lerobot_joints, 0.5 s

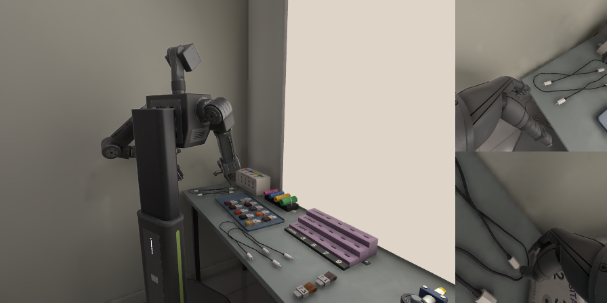R joints 24 -3 -48 63 -11 -47 6, 534 46 50, 25 -28 -93, 75 67 0, 15, tips 13 20 104, 13 58 105, 5 36 62, -8 34 56, -18 33 50. L joints -46 37 2 137 22 -60 91, 262 233 140, 9 -65 -75, -57 -65 50, 81, tips 13 10 103, 18 -89 104, 3 -90 105, -11 -90 102, -24 -88 86. Torso joints 876. Base. Camera -735 -809 574, 81 56 -19, 56 -83 -2
{"right_j1.pos": 24.2, "right_j2.pos": -3.5, "right_j3.pos": -47.7, "right_j4.pos": 62.7, "right_j5.pos": -10.5, "right_j6.pos": -46.5, "right_j7.pos": 6.4, "right_grip.pos": 19, "right_thumb_x.pos": 12.8, "right_thumb_y.pos": 19.7, "right_thumb_z.pos": 104.1, "right_index_x.pos": 12.7, "right_index_y.pos": 58.5, "right_index_z.pos": 105.3, "right_middle_x.pos": 5.5, "right_middle_y.pos": 36.1, "right_middle_z.pos": 62.3, "right_ring_x.pos": -8.4, "right_ring_y.pos": 33.7, "right_ring_z.pos": 55.8, "right_little_x.pos": -18.1, "right_little_y.pos": 33.1, "right_little_z.pos": 50.5, "left_j1.pos": -46.5, "left_j2.pos": 36.9, "left_j3.pos": 2.4, "left_j4.pos": 136.8, "left_j5.pos": 22.5, "left_j6.pos": -60.0, "left_j7.pos": 91.4, "left_grip.pos": 100, "left_thumb_x.pos": 12.6, "left_thumb_y.pos": 10.3, "left_thumb_z.pos": 103.3, "left_index_x.pos": 17.7, "left_index_y.pos": -89.0, "left_index_z.pos": 104.3, "left_middle_x.pos": 3.4, "left_middle_y.pos": -89.5, "left_middle_z.pos": 105.2, "left_ring_x.pos": -10.6, "left_ring_y.pos": -90.1, "left_ring_z.pos": 102.1, "left_little_x.pos": -23.7, "left_little_y.pos": -87.9, "left_little_z.pos": 85.7, "t1.pos": 876.2, "forward.pos": 0.0, "left.pos": 0.0, "turn_left.pos": 0.0}

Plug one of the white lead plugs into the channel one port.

{"right_j1.pos": 28.8, "right_j2.pos": -2.6, "right_j3.pos": -57.2, "right_j4.pos": 52.0, "right_j5.pos": -7.4, "right_j6.pos": -37.6, "right_j7.pos": 13.5, "right_grip.pos": 11, "right_thumb_x.pos": 12.8, "right_thumb_y.pos": 23.8, "right_thumb_z.pos": 104.1, "right_index_x.pos": 12.7, "right_index_y.pos": 53.4, "right_index_z.pos": 105.3, "right_middle_x.pos": 5.4, "right_middle_y.pos": 36.1, "right_middle_z.pos": 61.7, "right_ring_x.pos": -8.5, "right_ring_y.pos": 33.7, "right_ring_z.pos": 55.1, "right_little_x.pos": -18.0, "right_little_y.pos": 33.1, "right_little_z.pos": 50.6, "left_j1.pos": -46.5, "left_j2.pos": 36.9, "left_j3.pos": 2.4, "left_j4.pos": 136.9, "left_j5.pos": 22.5, "left_j6.pos": -60.0, "left_j7.pos": 91.4, "left_grip.pos": 100, "left_thumb_x.pos": 12.6, "left_thumb_y.pos": 10.3, "left_thumb_z.pos": 103.3, "left_index_x.pos": 17.8, "left_index_y.pos": -89.0, "left_index_z.pos": 104.3, "left_middle_x.pos": 3.4, "left_middle_y.pos": -89.5, "left_middle_z.pos": 105.3, "left_ring_x.pos": -10.6, "left_ring_y.pos": -90.1, "left_ring_z.pos": 102.1, "left_little_x.pos": -23.7, "left_little_y.pos": -87.8, "left_little_z.pos": 85.8, "t1.pos": 875.9, "forward.pos": -0.1, "left.pos": -0.1, "turn_left.pos": 0.0}
